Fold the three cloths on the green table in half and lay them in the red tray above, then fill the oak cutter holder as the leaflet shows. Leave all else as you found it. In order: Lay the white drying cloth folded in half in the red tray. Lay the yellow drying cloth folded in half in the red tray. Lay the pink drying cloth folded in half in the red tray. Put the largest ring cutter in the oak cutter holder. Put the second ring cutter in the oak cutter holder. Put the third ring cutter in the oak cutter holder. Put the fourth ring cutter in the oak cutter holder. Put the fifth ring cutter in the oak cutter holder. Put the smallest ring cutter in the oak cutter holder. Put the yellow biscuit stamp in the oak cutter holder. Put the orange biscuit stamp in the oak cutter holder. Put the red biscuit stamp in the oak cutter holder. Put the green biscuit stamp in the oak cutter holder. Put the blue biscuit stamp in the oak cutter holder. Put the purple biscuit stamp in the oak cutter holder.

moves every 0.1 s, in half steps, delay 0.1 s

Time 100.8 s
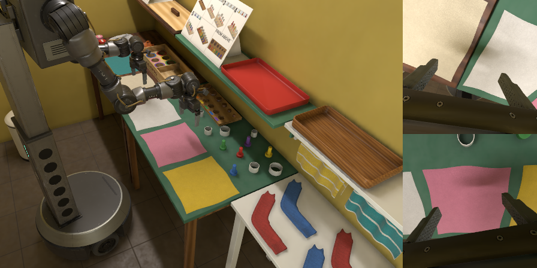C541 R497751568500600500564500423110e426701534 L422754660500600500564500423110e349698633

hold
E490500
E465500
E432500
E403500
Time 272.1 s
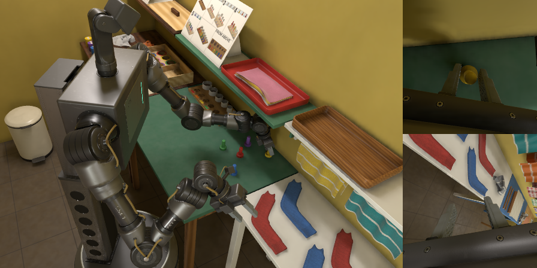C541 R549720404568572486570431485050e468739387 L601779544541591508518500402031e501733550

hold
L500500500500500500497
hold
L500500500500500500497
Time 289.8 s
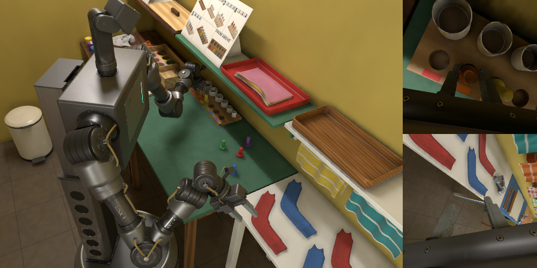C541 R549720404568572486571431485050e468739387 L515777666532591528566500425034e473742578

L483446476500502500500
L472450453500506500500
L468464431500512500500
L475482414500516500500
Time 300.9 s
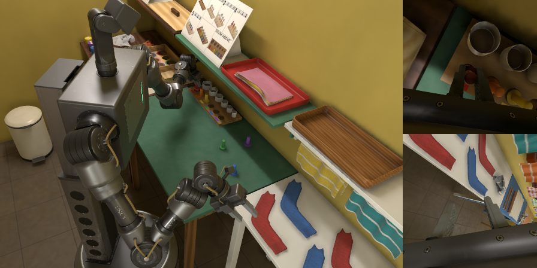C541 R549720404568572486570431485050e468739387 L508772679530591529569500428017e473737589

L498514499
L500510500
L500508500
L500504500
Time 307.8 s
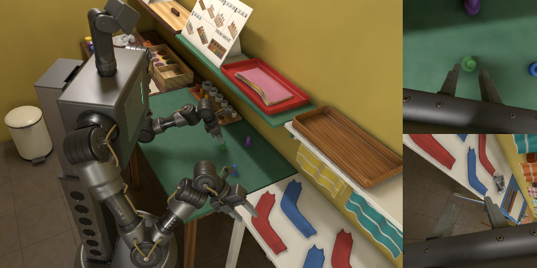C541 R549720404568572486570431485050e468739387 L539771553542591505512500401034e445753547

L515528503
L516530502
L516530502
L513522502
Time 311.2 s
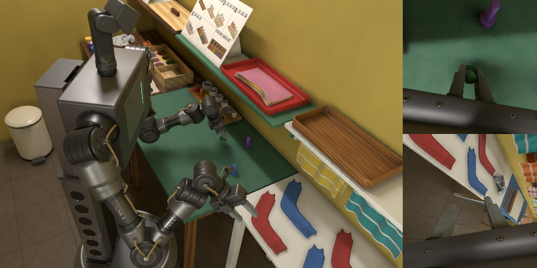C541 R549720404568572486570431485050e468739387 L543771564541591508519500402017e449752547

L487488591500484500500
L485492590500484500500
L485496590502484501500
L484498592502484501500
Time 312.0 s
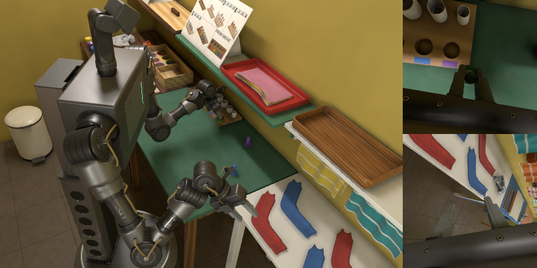C541 R549720404568572486570431485050e468739387 L537768600539591516540499408017e460751548

L482498590502484501500
L480500591502486501500
L478500590502486501500
L477500587500486500500
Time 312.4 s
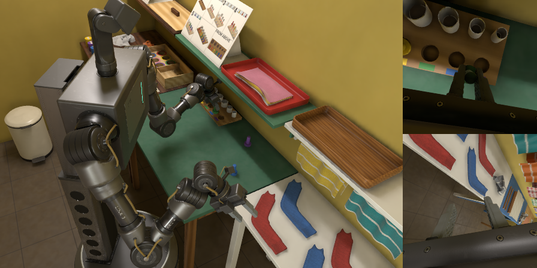C541 R549720404568572486570431485050e468739387 L534768619537591521550500413017e465750554

L478500583500488500500
L479502578500490500500
L483502559502492501500
L487502542502494501500
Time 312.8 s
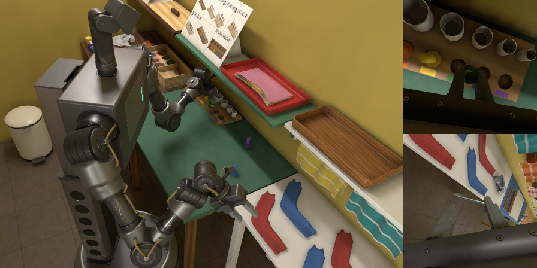C541 R549720404568572486570431485050e468739387 L530768635535591523556499417017e471747561

L492500521
hold
hold
hold
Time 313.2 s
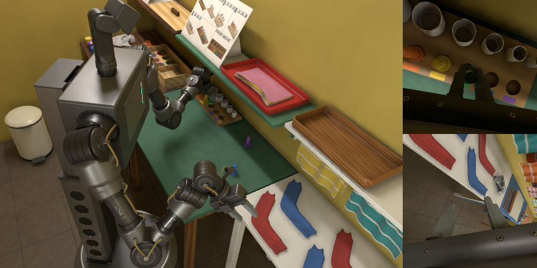C541 R549720404568572486570431485050e468739387 L529769639534591524558500418017e472746564

L500500500
L500504500
L501514498
L501520498
L500520500
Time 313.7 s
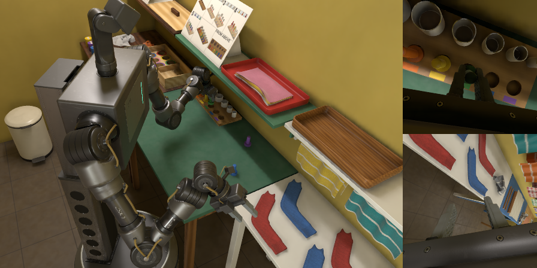C541 R549720404568572486570431485050e468739387 L529770639534591524558500418017e471747563

L500516500
L500514500
L498512499
L500510500
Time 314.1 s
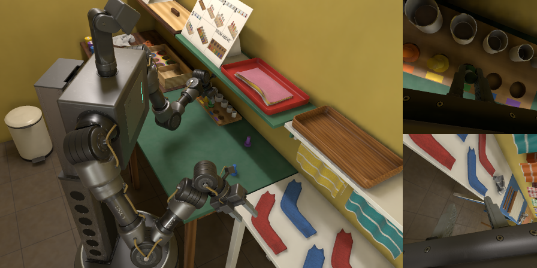C541 R549720404568572486570431485050e468739387 L529773639534591524558500418017e471747562

L500506500
hold
hold
hold
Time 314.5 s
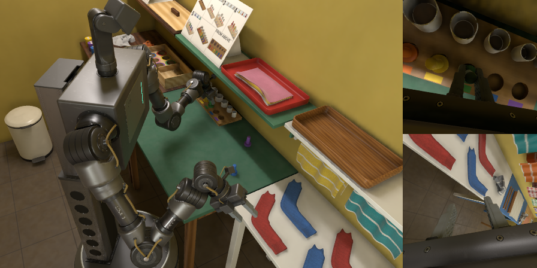C541 R549720404568572486570431485050e468739387 L529775639534591524558500418017e471747562

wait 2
L498504499
L498508499
L498510499
L498510499
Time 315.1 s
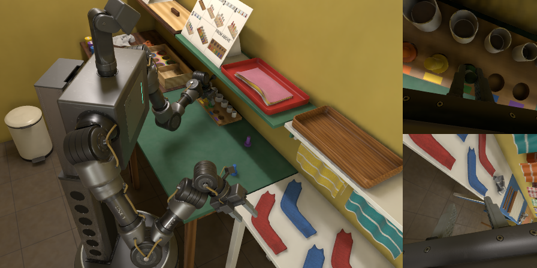C541 R549720404568572486571431485050e468739387 L529776639534591525558500418017e471747561

hold
hold
hold
L498504499500500500517
hold
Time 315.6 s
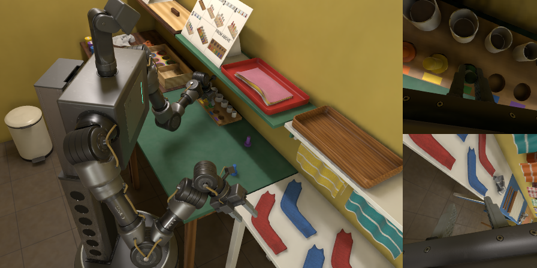C541 R549720404568572486570431485050e468739387 L529777639535591525558500418017e471747561

hold
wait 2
L500498500
hold
hold
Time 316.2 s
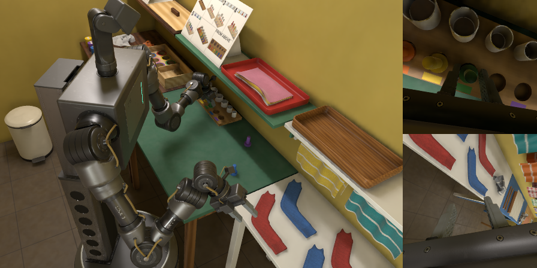C541 R549720404568572486570431485050e468739387 L529777639535591525558500418034e471747561

hold
L498480499
L495458494
L490448473500502500500
L489454446500508500500
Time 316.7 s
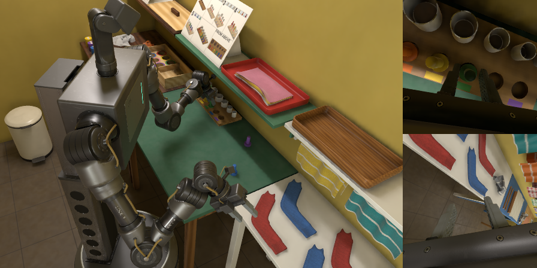C541 R549720404568572486570431485050e468739387 L528772638535590525558500418034e470747561

L494470422500514500500
L503484409500516500500
L509494404499518502500
L511498402499518502500
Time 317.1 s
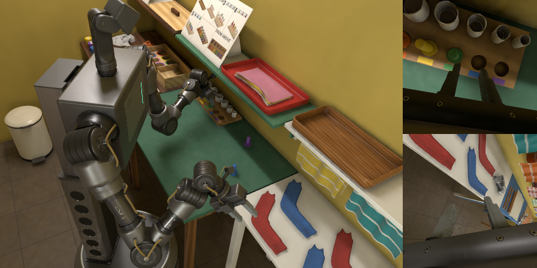C541 R549720404568572486571431485050e468739387 L527766622537590522550501413034e465750552

L512500403498518499500
L515500403498518499500
L518500402498518499500
L519500403500518500500
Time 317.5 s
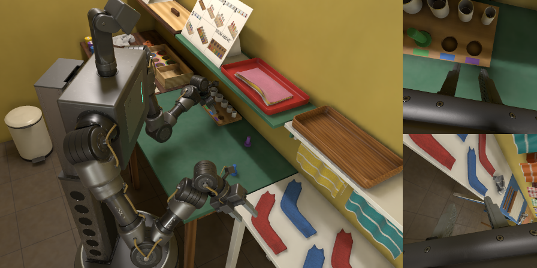C541 R549720404568572486570431485050e468739387 L529766605539591517540500409034e461751544

L521502405500518500500
L523502406500518500500
L523502406498518499500
L524500404498518499500
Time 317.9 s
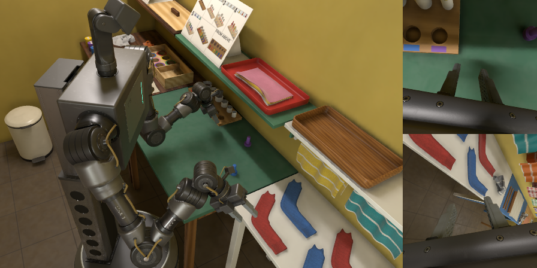C541 R549720404568572486570431485050e468739387 L533766585540591513529501404034e453752540

L522500403500520500500
L523500406500520500500
L521502405497520500500e496500488
L521502405497520500500e502500487
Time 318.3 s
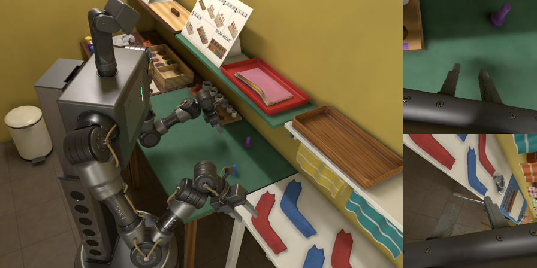C541 R549720404568572486570431485050e468739387 L538766563542591507514501401034e449752539

L521502402498520499500e503500490
L519502403500522500500
L519504403500522500500
L519504403500522500500
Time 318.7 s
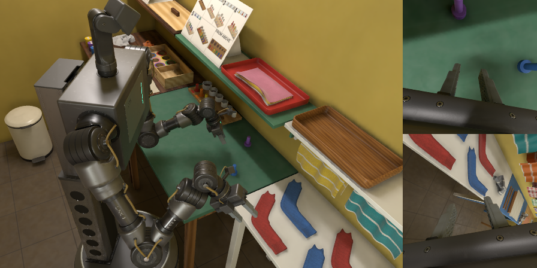C541 R549720404568572486571431485050e468739387 L541767546542591501502500400034e450752538

L519506403498522499500
L521506405497522500500
L522508410497520500500
L521508419500518500500
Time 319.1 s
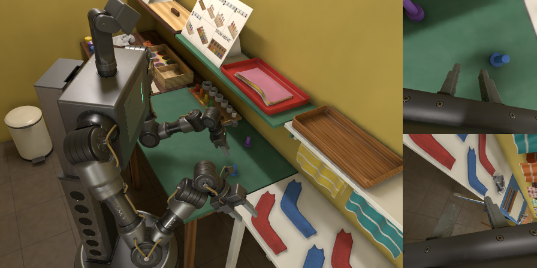C541 R549720404568572486570431485050e468739387 L545768526542591495487500401034e453752538

L517508438500514500500
L512508455
L506504475498504499500
hold
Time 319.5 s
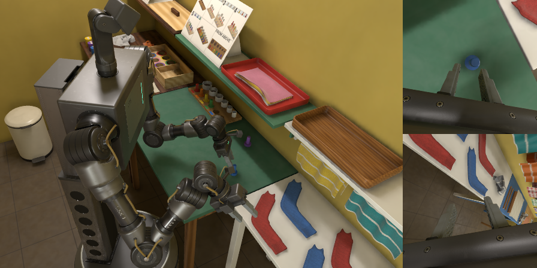C541 R549720404568572486570431485050e468739387 L548770513541591491478500403034e459751538

L500500500
hold
hold
L503506500
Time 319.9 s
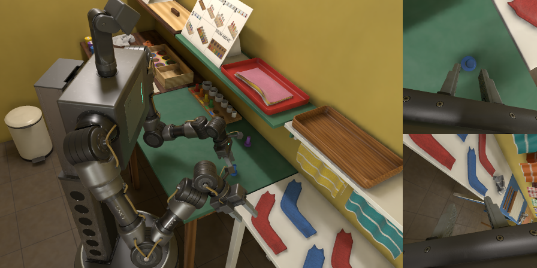C541 R549720404568572486570431485050e468739387 L548770512541591490477500403034e459751538

L507514500
L513522499
L517528497
L517530497
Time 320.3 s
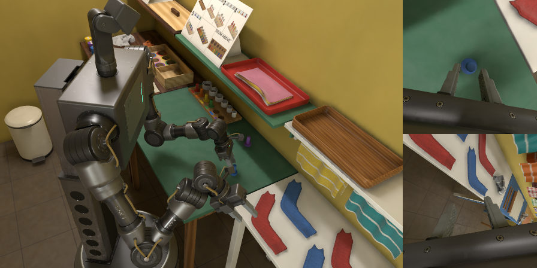C541 R549720404568572486570431485050e468739387 L551774511541591490477500403034e460751541

L517530497
L513522499
L508514499
L504506498
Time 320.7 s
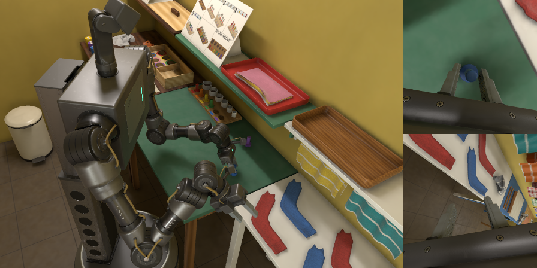C541 R549720404568572486571431485050e468739387 L553778511541591490477500403034e462751543

hold
hold
hold
L500500500500500500497
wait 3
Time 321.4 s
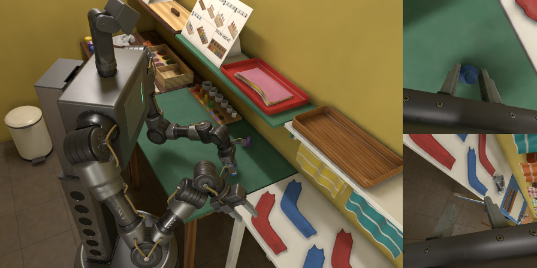C541 R549720404568572486570431485050e468739387 L554779511541591490477500403031e462751544

L500500500500500500497
hold
L500500500500500500497
hold
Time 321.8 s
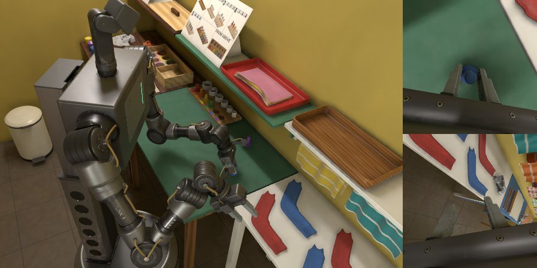C541 R549720404568572486570431485050e468739387 L554779511541591490477500403028e462751544

L499500502500500500497
hold
L500500500500500500497
hold
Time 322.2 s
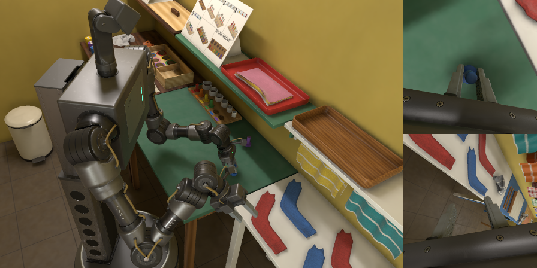C541 R549720404568572486570431485050e468739387 L554779511541591490477500403022e462751544

L500500500500500500497
hold
L500500500500500500497
hold
L500500500500500500497
hold
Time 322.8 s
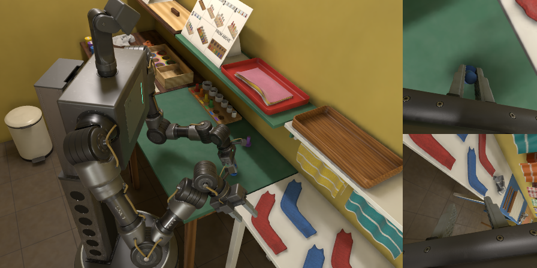C541 R549720404568572486570431485050e468739387 L554779511541591490477500403017e462751544

L500500500500500500497
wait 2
L500482510500498500500
L499466522500494500500
L498460545500490500500
L493464569500484500500
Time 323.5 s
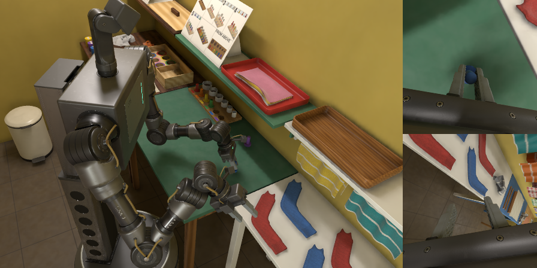C541 R549720404568572486571431485050e468739387 L554775514542591491479500402017e462751542

L490472586500480500500
L488480590500480500500
L485486590500480500500
L482490590502480501500
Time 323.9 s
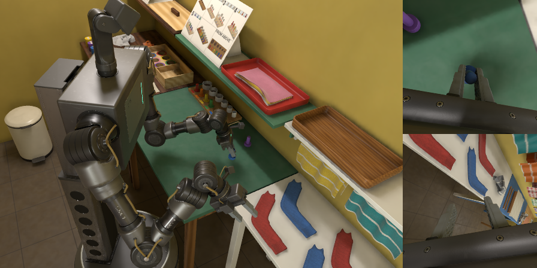C541 R549720404568572486570431485050e468739387 L551769533542591497494499400017e458751540

L484494592502480501500
L484496592500480500500
L486498593500478500500
L487498591502480501500e500500507
